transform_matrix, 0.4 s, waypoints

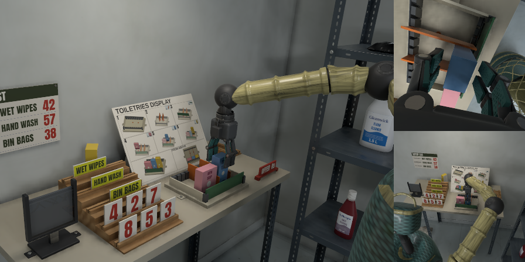R 791 178 125, 0 0 -100, -84 -54 0, 65. Base. Camera -384 630 659, 90 -27 -33, -26 -96 7
matrix: 0.541 -0.841 0.003 0.791 -0.841 -0.541 0.002 0.178 0.000 -0.004 -1.000 0.125; gripper: 0.065
base: 0.000 0.000 0.000

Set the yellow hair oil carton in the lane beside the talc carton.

matrix: 0.541 -0.841 0.003 0.792 -0.841 -0.541 0.003 0.178 0.000 -0.004 -1.000 0.150
